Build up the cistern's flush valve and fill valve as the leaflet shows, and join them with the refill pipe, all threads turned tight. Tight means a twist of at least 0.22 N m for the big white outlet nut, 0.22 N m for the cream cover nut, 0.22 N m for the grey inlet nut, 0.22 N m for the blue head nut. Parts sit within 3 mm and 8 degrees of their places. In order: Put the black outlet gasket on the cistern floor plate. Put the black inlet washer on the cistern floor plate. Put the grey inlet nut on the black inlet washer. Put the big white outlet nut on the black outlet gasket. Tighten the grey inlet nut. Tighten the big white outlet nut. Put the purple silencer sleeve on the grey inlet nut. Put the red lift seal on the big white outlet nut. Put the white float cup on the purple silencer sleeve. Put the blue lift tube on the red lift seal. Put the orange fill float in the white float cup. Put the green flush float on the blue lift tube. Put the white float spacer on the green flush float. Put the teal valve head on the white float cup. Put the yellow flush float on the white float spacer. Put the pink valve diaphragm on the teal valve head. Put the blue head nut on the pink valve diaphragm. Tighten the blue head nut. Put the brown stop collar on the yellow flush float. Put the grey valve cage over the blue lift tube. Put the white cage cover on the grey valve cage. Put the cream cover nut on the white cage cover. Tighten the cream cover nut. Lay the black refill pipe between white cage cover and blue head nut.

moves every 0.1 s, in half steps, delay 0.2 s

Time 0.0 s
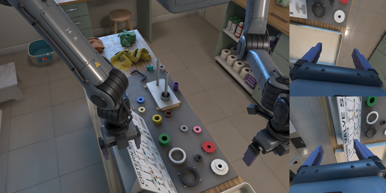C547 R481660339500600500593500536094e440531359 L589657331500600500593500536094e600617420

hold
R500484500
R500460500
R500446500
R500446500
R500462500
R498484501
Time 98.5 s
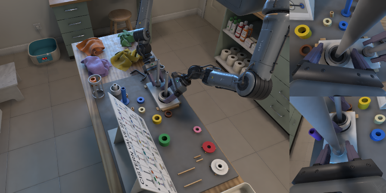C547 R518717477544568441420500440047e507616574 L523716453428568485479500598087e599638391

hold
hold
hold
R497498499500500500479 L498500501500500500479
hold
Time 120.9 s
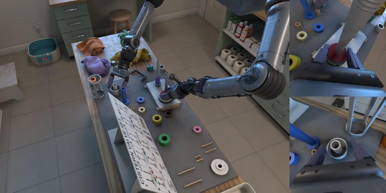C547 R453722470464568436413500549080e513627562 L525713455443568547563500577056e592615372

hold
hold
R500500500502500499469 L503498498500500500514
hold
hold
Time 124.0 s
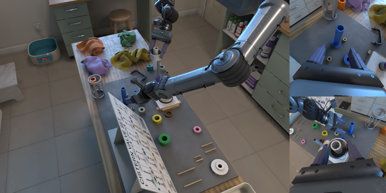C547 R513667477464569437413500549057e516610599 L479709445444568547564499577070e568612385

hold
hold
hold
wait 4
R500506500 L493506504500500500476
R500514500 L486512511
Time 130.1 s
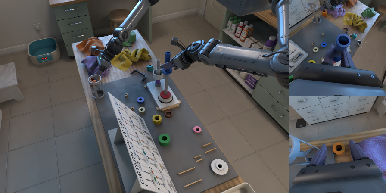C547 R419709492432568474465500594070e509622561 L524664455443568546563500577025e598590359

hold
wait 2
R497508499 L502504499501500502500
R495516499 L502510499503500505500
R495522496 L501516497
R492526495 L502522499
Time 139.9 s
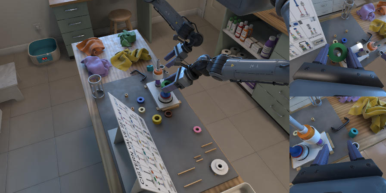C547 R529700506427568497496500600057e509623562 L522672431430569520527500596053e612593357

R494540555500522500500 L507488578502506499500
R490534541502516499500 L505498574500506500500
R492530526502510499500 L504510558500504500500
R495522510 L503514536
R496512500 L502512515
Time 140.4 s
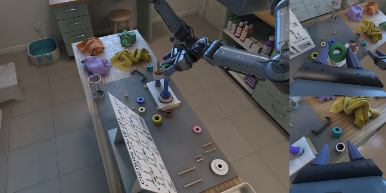C547 R526711521428568511515500599057e512624568 L524667452431568524533500594053e598597361

L500504504
hold
hold
R498506501 L499510498
R496514500 L499524498500502500500
R494522501500502500500 L500542500
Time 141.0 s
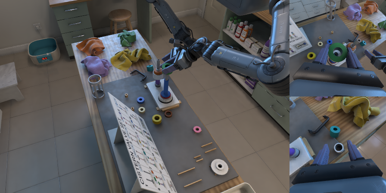C547 R525714521428568512516500599057e513625568 L524669455431568524533500594053e595601363

R492526502 L500554500
R492526502 L500550500
R490522503 L500540500
R492518502 L500540500
R496514500 L500546500
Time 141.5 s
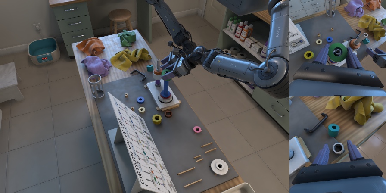C547 R523720522428568512517500599057e514627567 L524680455431568525534500594053e595606366

L500560500e490526518
L502572499e487530522
R500500500 L500574500
L501570502
L500552500
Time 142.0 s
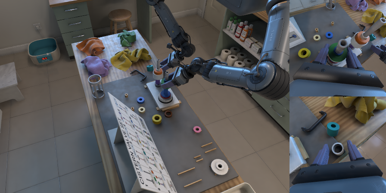C547 R522723522428568512517500599057e514628566 L523695455431568525534500594053e593613370

L500534500
L502518499
hold
hold
R500500500500500500470 L499500498500500500512
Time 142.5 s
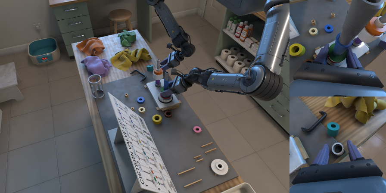C547 R522723522428568512517500599057e514627566 L524708455431568525534500594053e592620375

hold
hold
L500500500
hold
hold
R500488500 L506494499
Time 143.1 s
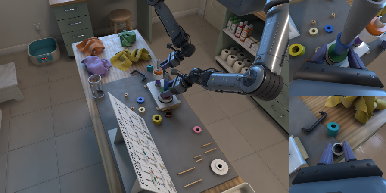C547 R522723522428568512517500599034e514627566 L524708455431568525534500594065e592620375

R501468497500498500492 L517484494
R503450482500492500500 L526478489
R505440457500482500500 L532476483
R509434434500474500500 L529478475500506500500
R512432418500468500500 L523486465500512500500
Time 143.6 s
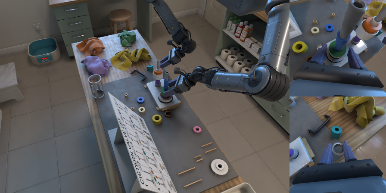C547 R523714519428568509512500599033e512625568 L528704453431568525534500594065e595618372

R514432410500466500500 L515496456500518500500
R515432409498466501500e481480460 L508508446500522500500e516454472
R518434410498468501500e485482463 L496514442500524500500
R516434411500470500500 L481514446500522500500
R515434412500470500500 L469514449500520500500
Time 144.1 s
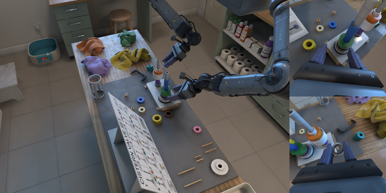C547 R527695496428568486481500598033e506619560 L533703441435568535547500588065e602608364

R509434410500468500500 L461516451500518500500
R498432410498468501500 L452516447500514500500
R487434412498466501500 L448518445500512500500
R482440415500466500500 L453518449
R479454422500470500500 L462520455499502498500
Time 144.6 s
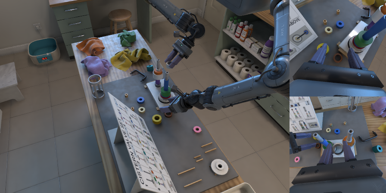C547 R529677471436568465453500588033e506618555 L522707426442568545562500579065e599602362

R484474435498478501500 L474522472
R490494452498488501500 L481522488
R494504471499494498500 L490518499
hold
R500502500500500500500
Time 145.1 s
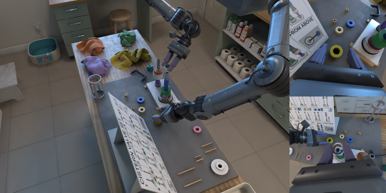C547 R524669453444568453435500576033e508621555 L514713418444568546564500577065e594604365

L500500500
hold
hold
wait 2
R501502502
hold
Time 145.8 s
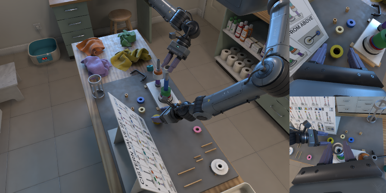C547 R524669452445568452435500576033e508621555 L514714418444568546563500577065e593605365

hold
hold
R500510500
R502524499
R501542497
R501554497 L500500500
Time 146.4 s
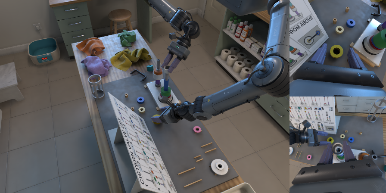C547 R524670453445568453435500576033e507620554 L514714418444568546563500577065e593605365

R498550501
R499544503
R501544502
R502550499e500492469
R502560499
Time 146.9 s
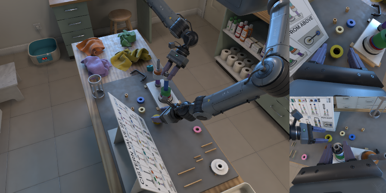C547 R524683453444568452435500576033e503612544 L514714418444568546563500577065e593605365

R500568500
R500556500
R501538502
R501518502
hold
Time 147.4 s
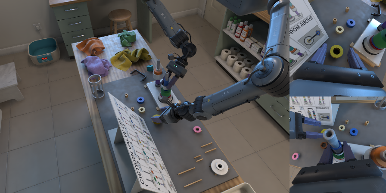C547 R524699452444568452435500576033e504611534 L514714418444568546563500577065e593605365

R500502500
hold
R500502500500500500531
hold
hold
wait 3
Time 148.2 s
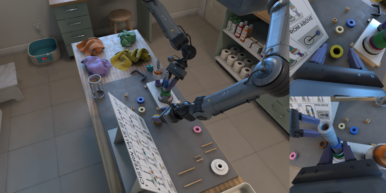C547 R524701453444568452435500576033e505611533 L514714418444568546563500577065e593605365

hold
hold
R503496501
R513484511
R525472527500502500500
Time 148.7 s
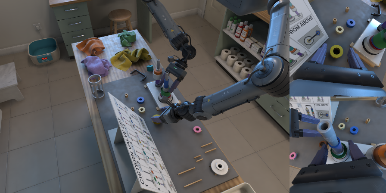C547 R524701453444568452435500576064e505611533 L514714418444568546563500577065e593605365

R535462551497510499500
R539456572493522497500
R534462584490532495500
R523472589490538495500
R509480585490540495500
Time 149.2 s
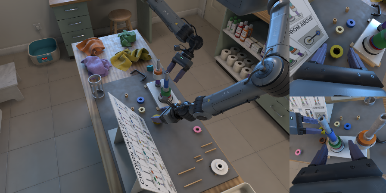C547 R533692466441568457444504583064e503609536 L514714418444568546563500577065e593605365

R497490581489540493500e498514548
R479500578490540492500e497518576
R464506580491540489500e499514596
R449516582491540489500e501502602
R437526582490542487500e502490601
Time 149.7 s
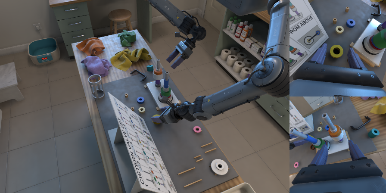C547 R532688489433569474480516597064e502611547 L514714418444568546563500577065e593605365

R436534580489542486500e510490602
R440542578491542485500e522498603
R447552574492542484500e542514608
R453558570492540484500
R460558561492534484500
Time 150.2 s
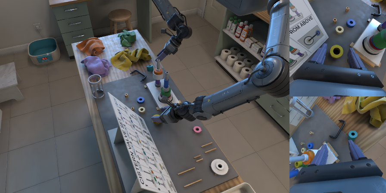C547 R515698511436577495522525594064e504610576 L514714418444568546563500577065e593605365

R465556554493528485500
R473546540495520491500
R480534521498510497500
R487518505499504498500
hold
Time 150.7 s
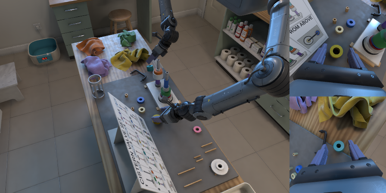C547 R506712526446584507550525583064e525621600 L514714418444568546563500577065e593605365

hold
R502500499
R502502499
R500512496
R498522492
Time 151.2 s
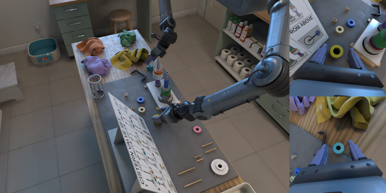C547 R505714527447585507551525582064e527622601 L514714418444568546563500577065e593605365

R497532490
R497540490502500499500
R498536492
R500526493
R500514496
